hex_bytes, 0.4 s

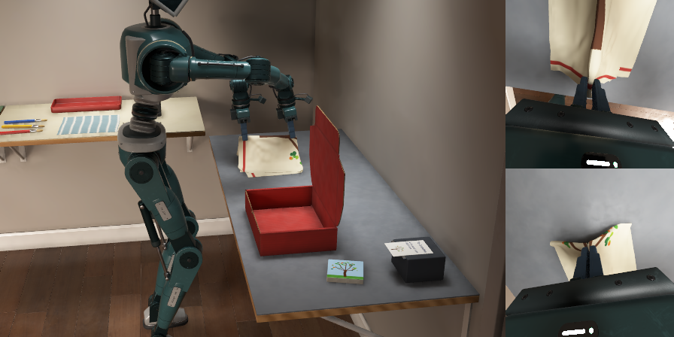R 148 878 2504, 17 99 3, 12 1 -99, 3. L -36 877 2480, 9 100 1, 12 0 -99, 11. Base. Camera 996, 0 38 93, 100 1 0

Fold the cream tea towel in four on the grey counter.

75397147F7E8799C13F4279966749A7EA7C1C20F31800800800
